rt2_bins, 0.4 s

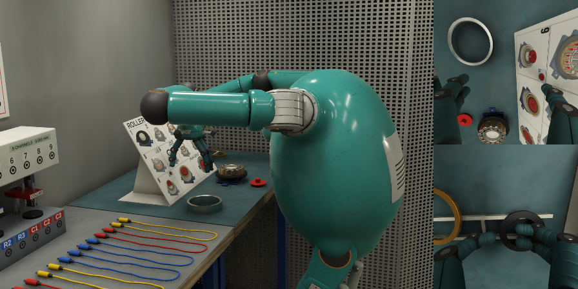R 622 -292 11, 0 -2 -100, -14 99 -2, 28, tips 0 -23 129, 12 22 131, -12 22 131. L 412 101 114, 0 0 -100, 100 0 0, 123, tips 0 71 146, 12 -69 147, -12 -70 146. Base. Camera -477 1485 577, 48 -84 -24, -87 -49 -3

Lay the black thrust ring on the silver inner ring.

0 127 128 122 128 128 128 197 128 128 128 128 128 128 128 128 128 128 128 128 128 128 128 5 128 128 128 128 128 128 128 128 128 128 128 128
